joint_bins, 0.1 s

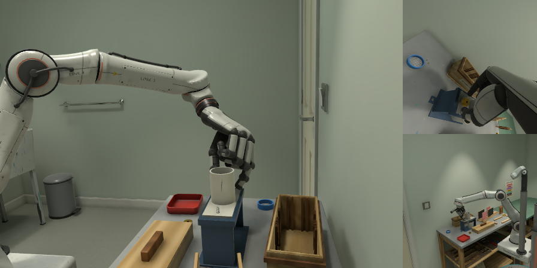R joints -40 23 80 -73 95 32, 603 253 966, -13 -40 -91, 95 -32 0, 20, tips 21 37 176, 21 96 178, 9 62 105, -14 57 94, -30 56 85. Torso joints 367. Camera 685 -520 1245, -18 96 -19, 98 17 -6

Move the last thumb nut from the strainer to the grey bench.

127 128 129 128 128 129 38 128 128 128 128 128 128 128 128 128 128 128 128 128 128 128 128
